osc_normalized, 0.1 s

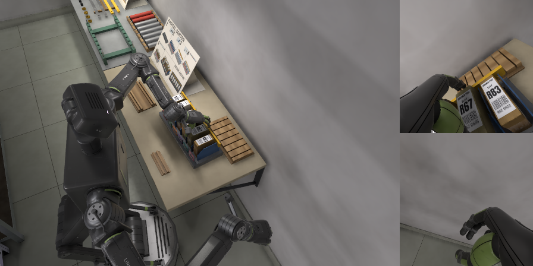R 521 -323 262, 2 1 -100, 100 1 2, 26, tips 15 26 125, 24 67 125, 6 67 125, -10 40 66, -22 39 59. L 433 251 149, 7 3 -100, -95 -31 -7, 96, tips 14 18 121, 21 -105 124, 4 -112 124, -10 -38 59, -21 -38 54. Base. Camera 249 -611 1326, 13 58 -81, 98 -20 1

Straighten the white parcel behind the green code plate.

[0.000, 0.000, 0.000, 0.000, 0.000, 0.000, 0.46, 0.000, 0.000, 0.000, 0.000, 0.000, 0.000, 0.000, 0.000, 0.000, 0.000, 0.000, 0.000, 0.000, 0.000, 0.000, 0.000, 0.001, 0.013, 0.000, 0.000, 0.000, -1.00, 0.000, 0.000, 0.000, 0.000, 0.000, 0.000, 0.000, 0.000, 0.000, 0.000, 0.000, 0.000, 0.000, 0.000, 0.000, 0.000, 0.000, 0.000]
